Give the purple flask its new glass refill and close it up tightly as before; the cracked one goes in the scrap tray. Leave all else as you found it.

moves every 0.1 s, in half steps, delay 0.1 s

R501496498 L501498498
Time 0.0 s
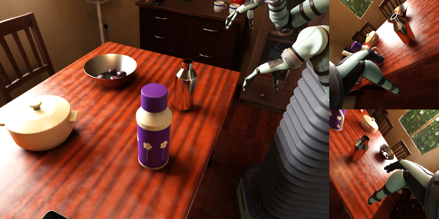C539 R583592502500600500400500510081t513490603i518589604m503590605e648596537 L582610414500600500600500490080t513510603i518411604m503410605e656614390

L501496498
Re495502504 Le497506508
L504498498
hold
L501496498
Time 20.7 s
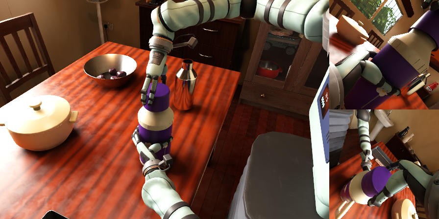C539 R497600390500600501451501413081t513486601i518590604m503594603e569551446 L497639388542497591591500458080t514512602i518402598m504401599e537620280

R505496496499602502500i500503498 Lt497468503i499521505m500517503
R502496497499604502500i500503498
R499496497499606502500i500504498
R499494497499608502500
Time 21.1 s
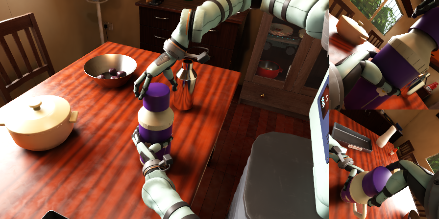C539 R498600390501600501404501473081t513486601i518590604m503594603e571545448 L497639388542497591591500458080t513513602i518402598m504402599e537620280

R498494499502606501500i500504497
R499496497502606501500i500503498
R499496497502606501500
R501496498503602499500t500500501i500496502m500497502e422448429
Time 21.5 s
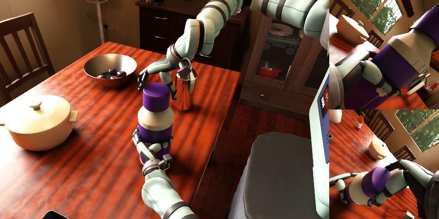C539 R497600390500600499414500551081t513486601i518591604m503594603e558542440 L497639388542497591591500458080t513513602i519403598m504402599e537620280

R502496497501580498500t500503502i500494502m500494502e440432431
R503498492502556497500e452386413
R503498495502546497500t500505502i500495500m500494500e460342375
R503494502501546498500t500504502i500499500m500495500e475362361
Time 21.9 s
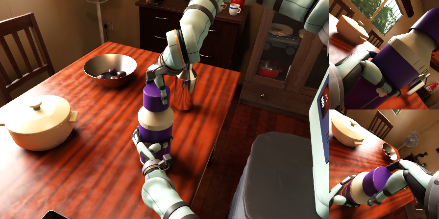C539 R497600389500600500458500591081t513488602i518587605m503589605e545525423 L497639388542497591591500458080t513513601i519403598m504402600e537620280

R501490503499540502500m500495500e486416390
Rt500503501i500502500m500495500e493468445
R500494500500504500500t500503501m500495500
Rt500504501m500495500
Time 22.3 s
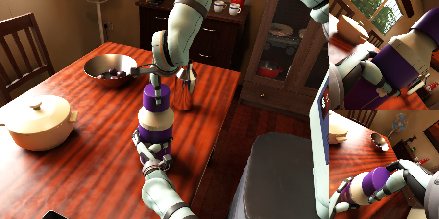C539 R497600389500600500483500599080t513492604i518586605m503583605e542505401 L497639388542497591591500458080t513513601i518403598m504402600e537620280

Rt500506500m501500500
R503498499
Rt500506501i500494501m500496500
Rt500515503i499487503m500491500
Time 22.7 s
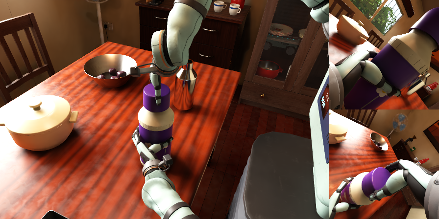C539 R497600389500600500483500599076t513496604i518586605m504582605e541505401 L497639388542497591591500458080t513513601i518403598m504403600e537620280

R502498501500484500500t500526502i499481502m500487499
R502498501500442500500t500528502m500488500
R502498501500408500500t500528500i500484501
R503498499500396500500i500486501
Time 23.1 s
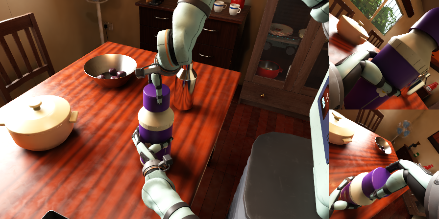C539 R497600389500600500464500593070t513497605i517580606m503580605e543504405 L497639388542497591591500458080t513513601i518403598m504403600e537620280

R503498502500396500500
R502498501500394500500
R502498501500394500500
R502498501500394500500
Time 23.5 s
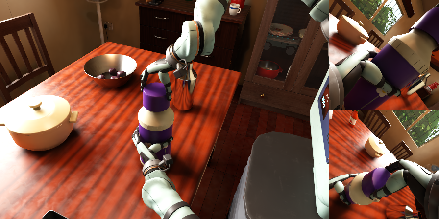C539 R497600389501600500409500541070t514498605i518580606m503580605e554509426 L497639388542497591591500458080t513513601i518403598m504403600e537620280

R502498501500400500500e544500534
R502500501498414499500
R502502497498424499500e482442447 Lt498466503i500519505m499516503
R497498498498436503500t498526500i499484501m501488499e455420401
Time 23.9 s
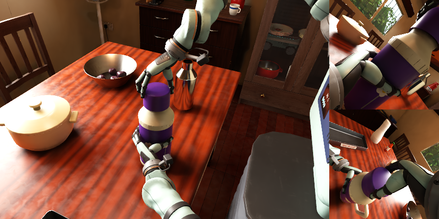C539 R498600389501600501405501469070t514498605i518581606m503580605e563509433 L497639388542497591591500458080t513513601i518403598m504403600e537620280

R494496501499452502500e462450424
R497496501501462498500
R502498501501466498500e488502489
R502498501500468500500
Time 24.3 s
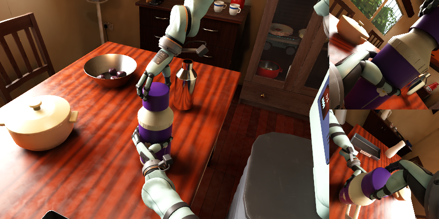C539 R497599389500600500424500435070t513497605i518580606m503580605e557499419 L497639388542497591591500458080t514513602i519403598m504402600e537620280

R502498501500468500500
R500498500500468500500e488512499
R499498497500448500500e486526510
R499496497502418501500e481544518
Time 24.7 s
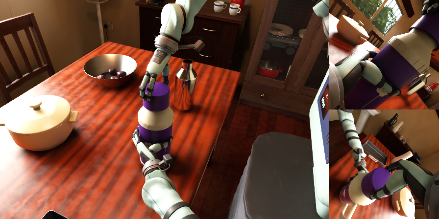C539 R498599389500600499442499419070t513498605i518580606m503580605e555500419 L497639388542497591591500458080t514513602i519403598m504402600e537620280

R500498500502400501500e475564524
R500498500500396500500e468576519
R501498503501396498500e458572498
R500498500501396498500t498526501i500487502m501490500
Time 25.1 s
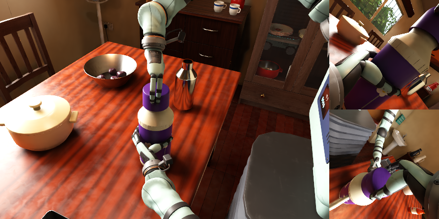C539 R497599389500600499508499400070t513497605i518580606m503580605e550512423 L497639388542497591591500458080t514513602i519403598m504402600e537620279

R499498497500422500500t499512501i500494501m500495500
R498498496500464500500t500499500i500499500m500499500
Rt500498500i499500500m500501500
Rt499498500i499501500m500501500
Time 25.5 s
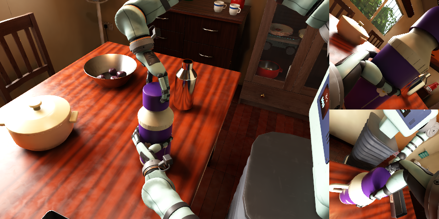C539 R497599389501600499558499419072t514497605i518581606m503581605e543520418 L497639388542497591591500458080t514513602i519403598m504402600e537620280

Rt499499500i499501500m500502500
Rt499498500i500502500m500503500
Rt499491496i500509496m500511498
Rt499489495i500511495
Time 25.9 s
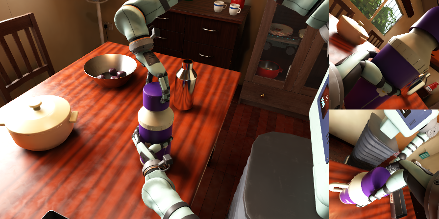C539 R497599390500600499559499419078t514493605i518585606m503583605e543520418 L497639388542497591591500458080t514513602i519403598m504402600e537620280

Rt499491495i499509495
Rt499498499i500506497 Lt496467503m500517503
Rt500501501i500502499
hold
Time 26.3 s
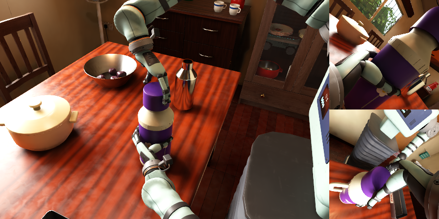C539 R497599389500600500559499419081t513483600i517592603m503593603e542520418 L497639388542497591591500458080t514513602i519403598m504402600e537620280

R503496499502502501500t500501500
R503496499502536501500
R503498499500578500500
R503498499499600502500e552468544
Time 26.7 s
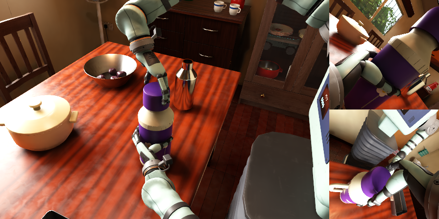C539 R497599389500600500549500413081t513486601i517591604m503593603e544519420 L497639388542497591591500458080t513513602i519403598m504402600e537620280

R503496499499604502500
R504496498500606500500
R502496497499606502500
R501496498499604502500
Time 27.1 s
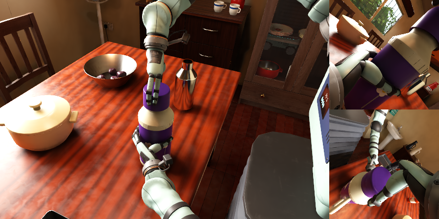C539 R497600389500600500474501404081t513486601i517591604m503593603e556510428 L497639388542497591591500458080t513513602i519403598m504402600e537620279

R501496498500604500500
R499496497500604500500
R498496499502604501500
R498496499502604501500e474468437
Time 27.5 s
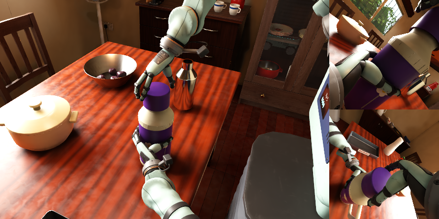C539 R497599389501600499412500452081t513486601i517591604m503593603e559499422 L497639388542497591591500458080t513513602i519403598m504402600e537620279

R498498499501604503500e471490454
R501498498502604501500e468510469
R503498499503604499500e464524478
R502500497501604498500e458534480
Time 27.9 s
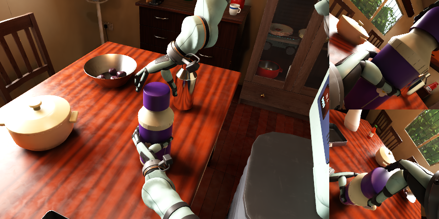C539 R497599390499600499404500530081t513486601i518591603m503593603e554496412 L497639388542497591591500458080t513513602i519403598m504402600e537620280

R501498496500604500500t500501501i500499501m500499501e454524453
R501498496500604500500t500504502i500493502m500495502
R499498494502602501500i500494502
R497498493502568501500t500505502i500497501m500495501 Lt498467503
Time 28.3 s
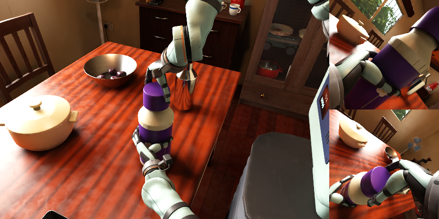C539 R498599390500600500455500589081t513486602i517589604m503592604e545500402 L497639388542497591591500458080t513513602i519403598m504402600e536620279

R497496493500526500500i500495500m500496500
Rt500503501i500495500m500495500
R502498501i500499500m500495500
Rt500503501i500502500m500494500
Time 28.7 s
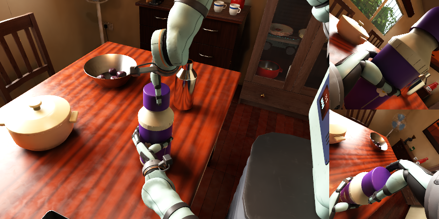C539 R498599389500600500484500599080t513491604i517582605m503586605e542501395 L497639388542497591591500458080t513513602i519403598m504402600e537620279

Rt500507500m500495500
Rt500507500i500501500m500495500
R501498498500496500500t500505500m500499500
R501496498500464500500t500506501i500494501m500496500
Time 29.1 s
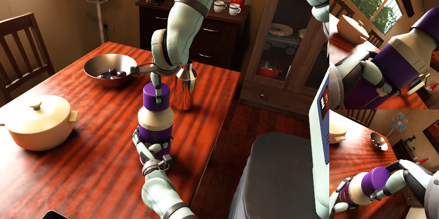C539 R497600389500600500484500599074t513497604i518585605m503581605e542501395 L497639388542497591591500458080t513513602i519403598m504402600e536620279

R501496498500422500500t500517502i500486502m501492500
R502498501500400500500t500528501i500480502m501488500
R504498501500396500500i500483502
R503498499497394501500t501530499i499483500m501488499
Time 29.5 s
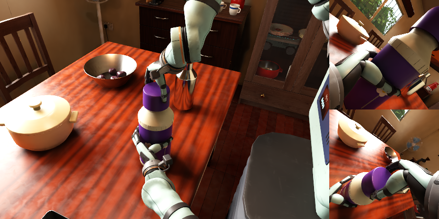C539 R497599389500600501439500579070t513498605i518581606m503580605e547500406 L497639388542497591591500458080t513513602i519403598m504402600e536620279

R502498501497396501500t501529499
R502498501500396500500m501487499
R501498498500396500500e545512552
R501498498500394500500
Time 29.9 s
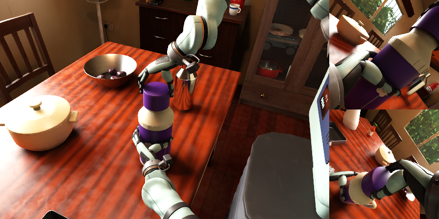C539 R498599389500600500401500511069t513499605i518581605m503580605e558505427 L497639388542497591591500458080t514513602i519403598m504402600e536620279

R499500497499394502500
R497496498499398502500e464464435
R498496499500400500500e460492452
R501498498499398497500e466528490
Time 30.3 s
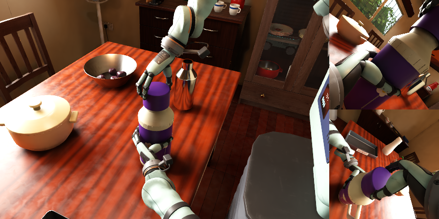C539 R497599389499600500422499437069t513498605i518580605m503579605e558500422 L497639388542497591591500458080t514513602i519403598m504402600e537620279

R501498498499398497500e475550517
R503498499500396500500e472568524
R500498500500396500500e466578518
R500498500501396498500
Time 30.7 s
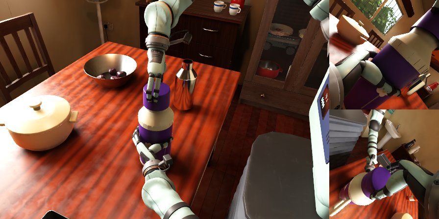C539 R498599389500600500491500400069t513498605i518580605m503579605e552509423 L497639388542497591591500458080t514513602i519403598m505402600e537620279

R501498498501400498500
R501492496500430500500
R501482496500470500500
R502484497
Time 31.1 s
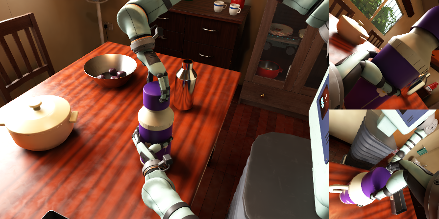C539 R497599390500600500556500417069t513498605i518580605m503579605e543518418 L497639388542497591591500458080t514513602i519403598m505402600e537620279

R503492499
Rt499529499i499484501
hold
hold
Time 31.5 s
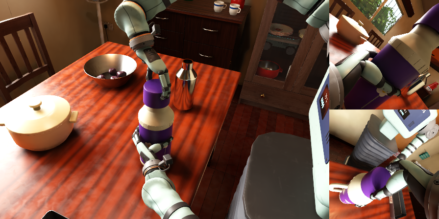C539 R498597390500600500559500419069t513498605i518580605m503579605e543517417 L497639388542497591591500458080t514513602i519403598m504402600e537620279

R501470498
R504440501500502500500
R520422506500510500500
R539418517500518500500
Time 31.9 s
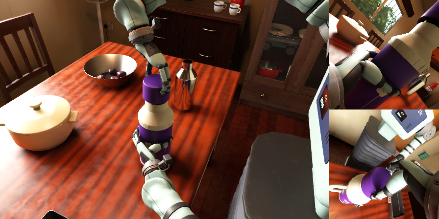C539 R498591390500600500558500419069t512498605i518580605m503579605e545514417 L497639388542497591591500458080t514513602i519403598m504402600e537620279

R567444530500522500500e578462559
R588480541500524500500t502529499i499483501e593480574
R589518543500526500500e588506573
R582548535499526497500e575526564
